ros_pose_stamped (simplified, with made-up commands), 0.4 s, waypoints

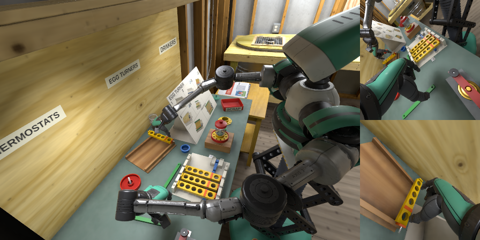R 662 -121 72, -10 -23 -97, 92 -40 0, 58, tips 15 -3 124, 15 97 125, 6 43 74, -10 40 66, -22 39 60. L 546 340 114, 0 1 -100, 34 94 1, 46, tips 15 -5 124, 15 -88 125, 6 -44 74, -10 -40 66, -22 -39 59. Base. Camera 397 648 754, 16 -79 -60, -99 -15 -7
right_pose: {position: {x: 0.6625, y: -0.1211, z: 0.0717}, orientation: {x: 0.829, y: 0.544, z: -0.105, w: 0.071}}
right_gripper: {position: 0.0583}
right_thumb: {thumb_x: 0.0151, thumb_y: -0.0033, thumb_z: 0.1244}
right_index: {index_x: 0.0155, index_y: 0.0967, index_z: 0.1252}
right_middle: {middle_x: 0.0060, middle_y: 0.0433, middle_z: 0.0743}
right_ring: {ring_x: -0.0099, ring_y: 0.0401, ring_z: 0.0661}
right_little: {little_x: -0.0215, little_y: 0.0389, little_z: 0.0600}
left_pose: {position: {x: 0.5464, y: 0.3398, z: 0.1142}, orientation: {x: -0.174, y: -0.985, z: -0.006, w: 0.001}}
left_gripper: {position: 0.0455}
left_thumb: {thumb_x: 0.0150, thumb_y: -0.0052, thumb_z: 0.1244}
left_index: {index_x: 0.0152, index_y: -0.0876, index_z: 0.1255}
left_middle: {middle_x: 0.0061, middle_y: -0.0439, middle_z: 0.0745}
left_ring: {ring_x: -0.0101, ring_y: -0.0404, ring_z: 0.0660}
left_little: {little_x: -0.0216, little_y: -0.0390, little_z: 0.0592}
base: {forward: 0.0000, left: 0.0000, turn_left: 0.000}

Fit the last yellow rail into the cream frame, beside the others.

right_pose: {position: {x: 0.6629, y: -0.1206, z: 0.0688}, orientation: {x: 0.829, y: 0.544, z: -0.104, w: 0.071}}
right_gripper: {position: 0.0580}
right_thumb: {thumb_x: 0.0153, thumb_y: -0.0032, thumb_z: 0.1244}
right_index: {index_x: 0.0155, index_y: 0.0963, index_z: 0.1252}
right_middle: {middle_x: 0.0060, middle_y: 0.0432, middle_z: 0.0737}
right_ring: {ring_x: -0.0099, ring_y: 0.0402, ring_z: 0.0664}
right_little: {little_x: -0.0213, little_y: 0.0389, little_z: 0.0601}
left_pose: {position: {x: 0.5464, y: 0.3396, z: 0.1142}, orientation: {x: -0.174, y: -0.985, z: -0.006, w: 0.001}}
left_gripper: {position: 0.0456}
left_thumb: {thumb_x: 0.0149, thumb_y: -0.0050, thumb_z: 0.1244}
left_index: {index_x: 0.0152, index_y: -0.0877, index_z: 0.1255}
left_middle: {middle_x: 0.0061, middle_y: -0.0439, middle_z: 0.0737}
left_ring: {ring_x: -0.0102, ring_y: -0.0405, ring_z: 0.0652}
left_little: {little_x: -0.0209, little_y: -0.0390, little_z: 0.0586}
base: {forward: 0.0000, left: -0.0001, turn_left: 0.000}
